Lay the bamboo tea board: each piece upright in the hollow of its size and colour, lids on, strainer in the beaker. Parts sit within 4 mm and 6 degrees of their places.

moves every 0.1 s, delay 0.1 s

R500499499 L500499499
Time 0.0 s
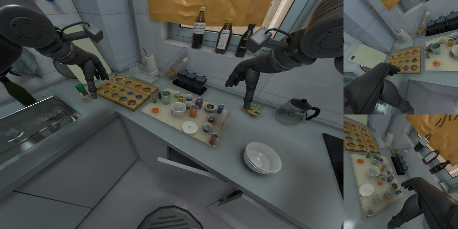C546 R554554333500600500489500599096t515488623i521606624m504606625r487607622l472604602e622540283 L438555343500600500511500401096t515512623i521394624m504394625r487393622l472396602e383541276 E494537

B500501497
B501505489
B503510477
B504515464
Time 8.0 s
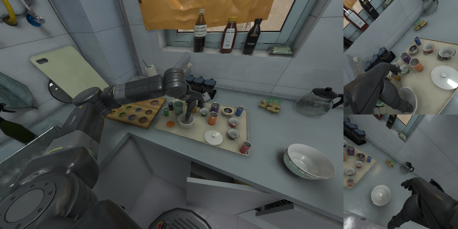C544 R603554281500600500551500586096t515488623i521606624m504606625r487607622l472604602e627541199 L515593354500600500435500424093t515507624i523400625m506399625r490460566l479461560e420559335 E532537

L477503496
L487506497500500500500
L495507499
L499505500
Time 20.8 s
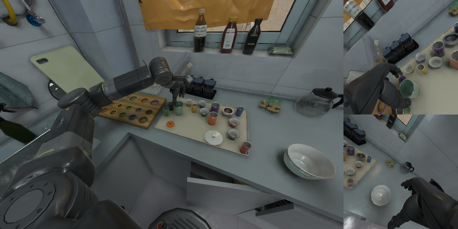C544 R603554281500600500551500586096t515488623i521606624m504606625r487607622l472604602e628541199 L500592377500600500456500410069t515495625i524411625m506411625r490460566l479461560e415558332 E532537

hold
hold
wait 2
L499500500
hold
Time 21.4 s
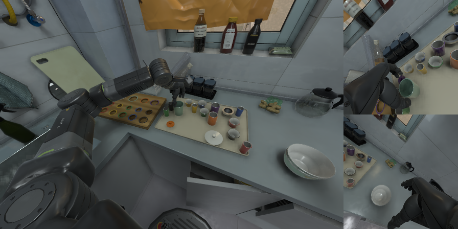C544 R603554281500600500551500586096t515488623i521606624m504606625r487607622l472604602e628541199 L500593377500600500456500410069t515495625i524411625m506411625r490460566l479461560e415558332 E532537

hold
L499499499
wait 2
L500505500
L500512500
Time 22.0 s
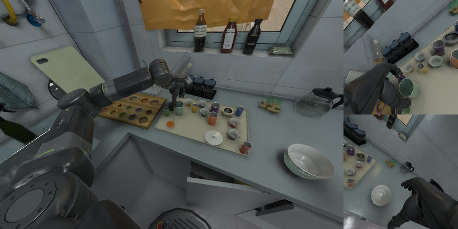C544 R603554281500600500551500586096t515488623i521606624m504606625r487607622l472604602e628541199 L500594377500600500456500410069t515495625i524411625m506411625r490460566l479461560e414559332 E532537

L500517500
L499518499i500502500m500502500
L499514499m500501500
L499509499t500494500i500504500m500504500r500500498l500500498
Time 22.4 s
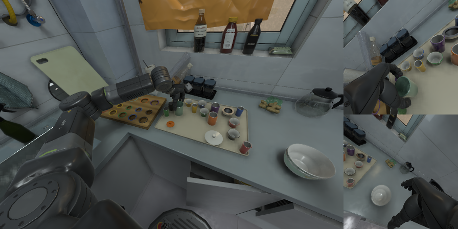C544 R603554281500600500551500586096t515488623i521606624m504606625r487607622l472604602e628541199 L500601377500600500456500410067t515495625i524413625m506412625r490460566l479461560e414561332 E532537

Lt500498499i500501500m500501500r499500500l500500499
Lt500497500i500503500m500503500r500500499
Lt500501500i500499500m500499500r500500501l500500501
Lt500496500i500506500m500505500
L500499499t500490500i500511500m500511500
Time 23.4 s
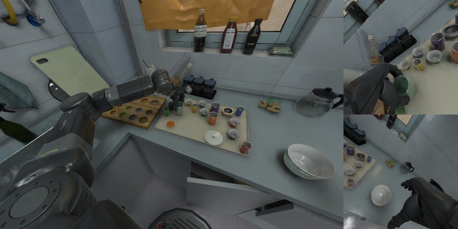C544 R603554281500600500551500586096t515488623i521606624m504606625r487607622l472604602e628541199 L500602377500600500456500410051t515487624i524421625m506421625r490460566l478461560e414562332 E532537

Lr500500497l501499497
L500496500t501485498i499509499m500508499r500500497
L500493499r500500497l501500498
L500488499r500500497l500500498
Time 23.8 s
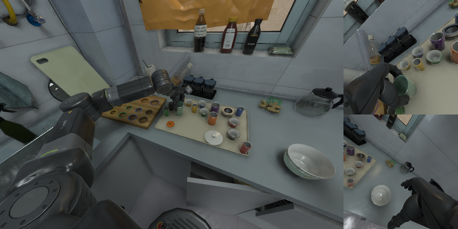C544 R603554281500600500551500586096t515488623i521606624m504606625r487607622l472604602e628541199 L500602377500600500456500410049t515486624i524422625m506422625r490460562l479460556e414562332 E532537

L499482499
L499480499r500499497l500500498e500491501
L500483499
L500489499t500485498r500499498l500499498
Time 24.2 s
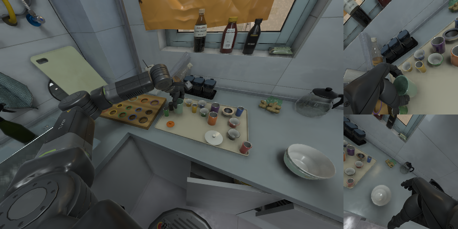C544 R603554281500600500551500586096t515488623i521606624m504606625r487607622l472604602e628541199 L500595377500600500456500410049t515486624i524422625m506422625r490459559l479460554e414559332 E532537

L500495499
hold
Li500508499r500499499l500499499
hold
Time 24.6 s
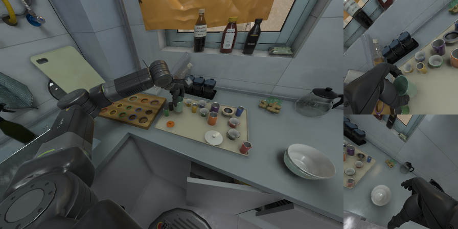C544 R603554281500600500551500586096t515488623i521606624m504606625r487607622l472604602e628541199 L500594377500600500456500410049t515486624i524422625m506422625r490459557l478459552e414558332 E532537

L499497499
L499492500t501485498r499499499l500500499
L496484501
L488476505500498500500
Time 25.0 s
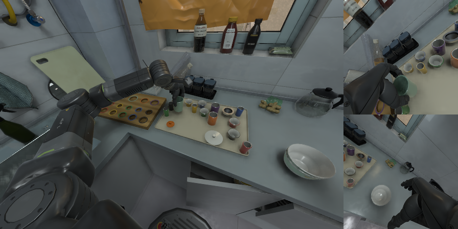C544 R603554281500600500551500586096t515488623i521606624m504606625r487607622l472604602e628541199 L500592377500600500456500410049t515486624i524422625m506422625r490458556l478458551e414558332 E532537

L476473510500497500500
L463479517500496500500
L453488522500495500500
L448495525500493500500
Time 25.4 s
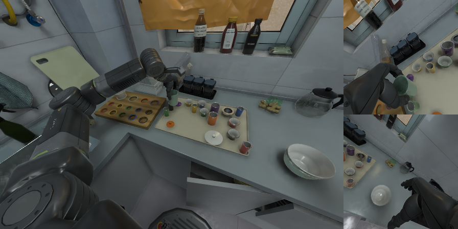C544 R603554281500600500551500586096t515488623i521606624m504606625r487607622l472604602e627541199 L488584382500600500460500408049t515486624i524422625m506422625r490457556l478458551e407555328 E532537

L448499525500493500500
L447500525501492500500
L447500525501492500500e480496485
L447500524500492500500e484495487
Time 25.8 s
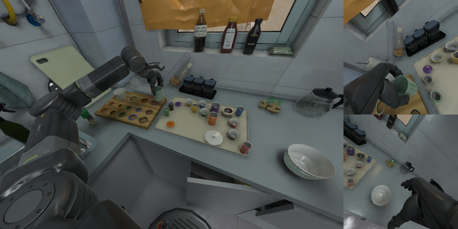C544 R603554281500600500551500586096t515488623i521606624m504606625r487607622l472604602e628541199 L467584393500600500470500404049t515486624i524422625m506422625r490457556l478458551e398554322 E532537

L448500524500492500500
L449501524501492500500
L448503524501493501500
L449504524501493501500
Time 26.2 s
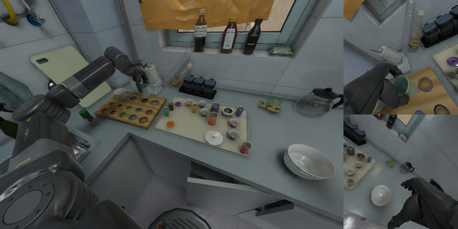C544 R603554281500600500551500586096t515488623i521606624m504606625r487607622l472604602e628541199 L445585403500600500481500402049t515486624i524422625m506422625r490457556l478458551e394554318 E532537

L451507523500494501500
L459511519500495500500t502485498i498508499
L471512513501497500500
L485511506501498500500
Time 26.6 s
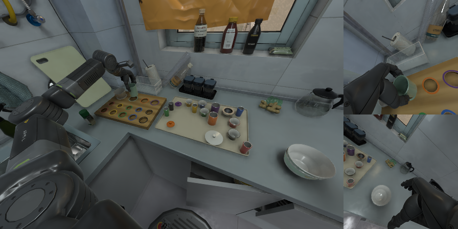C544 R603554281500600500551500586096t515488623i521606624m504606625r487607622l472604602e628541199 L426590412500600499489499401049t515486624i524422625m506422625r490457556l478458551e393555317 E532537

L495509501
L500506499
hold
L501499499
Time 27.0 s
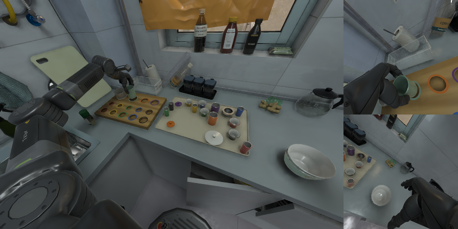C544 R603554281500600500551500586096t515488623i521606624m504606625r487607622l472604602e628541199 L424594414500600500490500400049t516486624i523422625m506422625r490457556l478458551e393556317 E532537

L501498499
hold
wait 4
L501497498
hold
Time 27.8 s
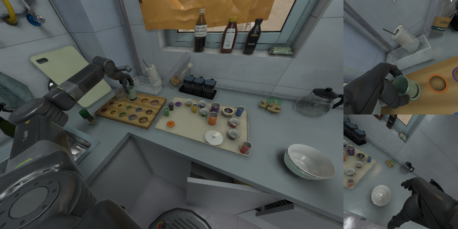C544 R603554281500600500551500586096t515488623i521606624m504606625r487607622l472604602e628541199 L424594414500600500490500400049t516486624i523422625m506422625r490457556l478458551e393556317 E532537

hold
Lt500485498i500508499
hold
hold
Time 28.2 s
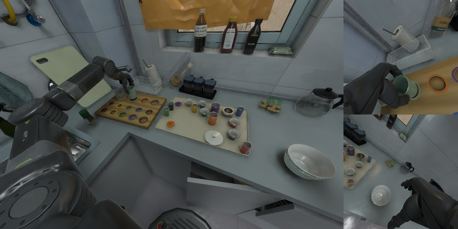C544 R603554281500600500551500586096t515488623i521606624m504606625r487607622l472604602e628541199 L424594414500600500490500400049t516486624i524422625m506422625r490457556l478458551e393556317 E532537

L500500498
L500504498
L500507498
L500507499
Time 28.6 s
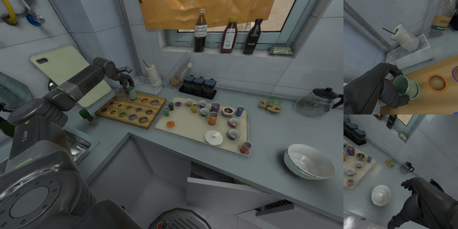C544 R603554281500600500551500586096t515488623i521606624m504606625r487607622l472604602e628541199 L424596413500600500490500400049t515486624i524422625m506422625r490457556l478458551e393556316 E532537

L500506499
L501504499t500489499i499506500m500506499
L501501498t500496500i500502500m500502500
L500500498t500501500i500499500m500499500
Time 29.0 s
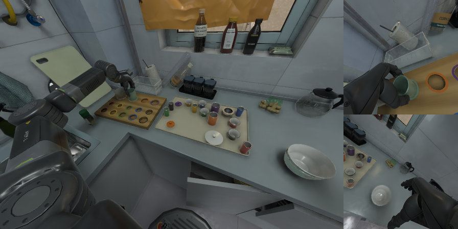C544 R603554281500600500551500586096t515488623i521606624m504606625r487607622l472604602e628541199 L424599413500600500490500400050t515487624i524422625m506422626r490457556l478458551e392556316 E532537

Lt500501500i500499500m500499500
Lt500501500i500498500m500498500
Lt500502500i500498500m500498500
Lt500505500i500494500m500494500r500501501l500501501
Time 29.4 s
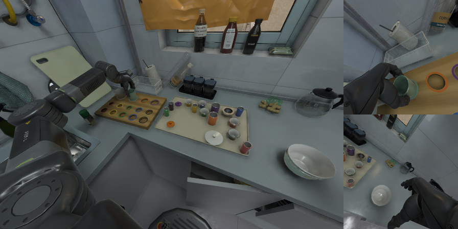C544 R603554281500600500551500586096t515488623i521606624m504606625r487607622l472604602e628541199 L424599414500600500490500400055t515489624i525420625m506419626r490457556l478458551e392556316 E532537

L501498499t500507500i500492500m500492500r501503503
Li499494500r500502506l501502505
Li499497500l501501504
L500495498t500501500r500500503
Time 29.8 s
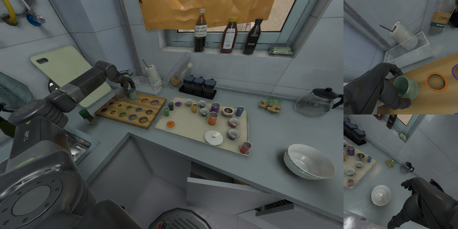C544 R603554281500600500551500586096t515488623i521606624m504606625r487607622l472604602e628541199 L424599414500600500490500400069t515495624i524412626m506412626r490460561l478460555e393556316 E532537

L500489498r500500502l501500504
L502482498r500500502l501501504
L505477497500501500500r500500502
L515477492500503500500t500495500i500504500m500505500r500500503
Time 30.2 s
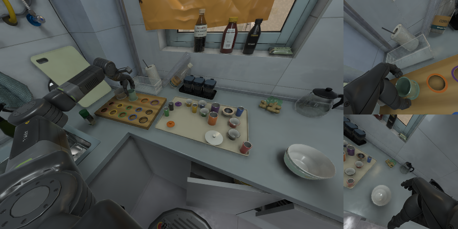C544 R603554281500600500551500586096t515488623i521606624m504606625r487607622l472604602e628541199 L425593413500600500490500401069t515496624i524412626m506412626r490460564l479461559e393556317 E532537

L528482485500505500500
L539487479500507500500t500495500i500504500m500505500e500495501
L546491476500509500500t499500500i500500499m500501500
L550493474500511500500t500495500i500502500m500503499r500500499
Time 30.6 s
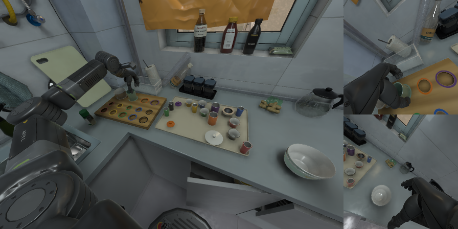C544 R603554281500600500551500586096t515488623i521606624m504606625r487607622l472604602e628541199 L439588406500600500480500402060t515491624i524416625m506417626r490460566l479461559e393554317 E532537

L551495473500512500500t500498500i500502500m500501500r500499500
L551496474500512500500t500497500m500502500
L550497474499512500500t500499500m500499500
L550498474499512500500t499500500m500499500
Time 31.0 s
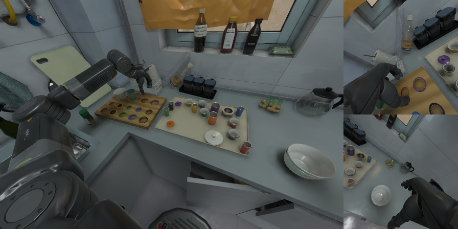C544 R603554281500600500551500586096t515488623i521606624m504606625r487607622l472604602e628541199 L460587396499600500464500407055t515488624i523418625m506419625r490459566l479461559e396555320 E532537

L550498474500513499500t500501500r500501500
L549498474500513499500e515499512
L550498474500514500500
L550498474500514500500m500501500
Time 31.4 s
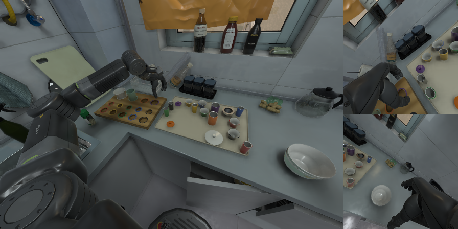C544 R603554281500600500551500586096t515488623i521606624m504606625r487607622l472604602e628541199 L481586386499600500447500415056t515489624i524418625m506418625r490460566l479461559e402555325 E532537

L550499474500513500500
L550499474500513499500
L551499474500513499500
L550499474500513500500e533500516
